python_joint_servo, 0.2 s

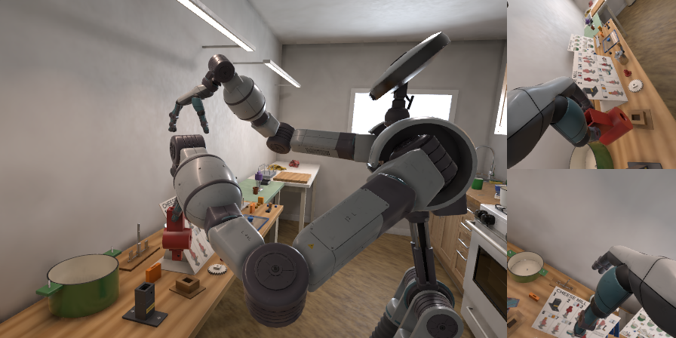R joints 101 19 -53 88 51 -106 51, 777 -7 1402, 0 1 -100, 100 0 0, 119, tips 21 -14 152, 30 130 154, 6 130 155. L joints 63 46 -36 108 73 -78 -33, 702 205 1141, 30 11 -95, -32 95 1, 30, tips 22 -30 153, 29 -80 155, 6 -81 154. Torso joints 544. Base. Camera 217 1044 1453, 27 -95 -17, -96 -28 4
right.servo_j([1.758, 0.340, -0.926, 1.533, 0.896, -1.849, 0.884])
right.gripper.move(0.119)
right.move_thumb(0.021, -0.014, 0.152)
right.move_index(0.030, 0.130, 0.154)
right.move_middle(0.006, 0.130, 0.155)
left.servo_j([1.098, 0.809, -0.620, 1.886, 1.268, -1.366, -0.583])
left.gripper.move(0.030)
left.move_thumb(0.022, -0.030, 0.153)
left.move_index(0.029, -0.080, 0.155)
left.move_middle(0.006, -0.081, 0.154)
torso.move(0.544)
base.move(0.000, 0.000, 0.000)

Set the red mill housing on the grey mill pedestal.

right.servo_j([1.758, 0.341, -0.926, 1.535, 0.896, -1.850, 0.885])
left.servo_j([1.100, 0.840, -0.610, 1.918, 1.127, -1.382, -0.344])
left.gripper.move(0.015)
left.move_thumb(0.024, -0.060, 0.144)
left.move_index(0.029, -0.060, 0.148)
left.move_middle(0.006, -0.072, 0.151)
